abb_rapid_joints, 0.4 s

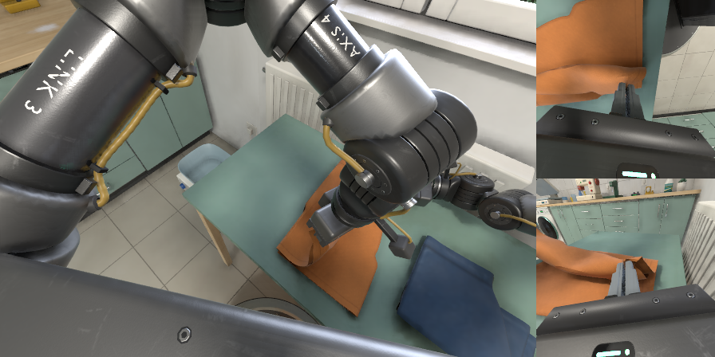R joints 71 53 -114 87 18 47 -121, 539 -204 62, 12 98 -13, 98 -10 16, 3. L joints 121 -20 -107 113 -59 21 84, 315 -63 126, 1 13 -99, -67 74 9, 4. Torso joints 576. Base. Camera 122 14 562, 57 11 -81, 19 -98 0
T_ROB_R: MoveAbsJ [71.3,52.9,-114.0,87.1,18.0,46.6,-121.3], vmax, fine, tool0;
T_ROB_R: g_MoveTo 2.6;
T_ROB_L: MoveAbsJ [121.0,-20.2,-107.0,112.8,-59.2,21.0,83.8], vmax, fine, tool0;
T_ROB_L: g_MoveTo 3.8;
Set_torso [576.0];
Set_base [0.0,0.0,0.0];

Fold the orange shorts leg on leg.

T_ROB_R: MoveAbsJ [72.4,53.7,-115.2,87.5,16.8,46.6,-122.2], vmax, fine, tool0;
T_ROB_R: g_MoveTo 4.5;
T_ROB_L: MoveAbsJ [120.1,-19.6,-106.9,113.0,-58.6,19.9,85.0], vmax, fine, tool0;
